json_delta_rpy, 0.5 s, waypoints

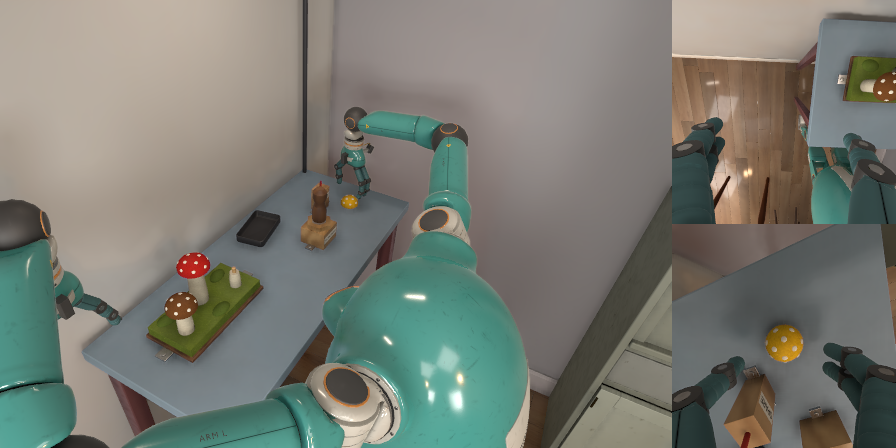R 424 -588 71, 0 0 -100, -95 32 0, 86, tips 0 -52 145, 12 51 146, -12 51 147. L 432 349 280, 1 0 -100, 0 -100 0, 126, tips 0 75 145, 12 -74 147, -12 -74 147. Base. Camera -100 548 865, 36 -71 -61, -88 -48 5

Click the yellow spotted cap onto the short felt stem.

{"right": {"position": {"x": -0.1, "y": -0.1, "z": -8.1}, "rotation": {"roll": -0.1, "pitch": 0.0, "yaw": 0.0}, "grip": 0.67, "thumb": {"thumb_x": 0.0, "thumb_y": 3.4, "thumb_z": 0.0}, "index": {"index_x": 0.0, "index_y": -2.8, "index_z": 0.0}, "middle": {"middle_x": 0.0, "middle_y": -2.5, "middle_z": 0.0}}, "left": {"position": {"x": 0.1, "y": 0.3, "z": -0.3}}, "base": {"forward": -0.1, "left": 0.0, "turn_left": 0.0}}
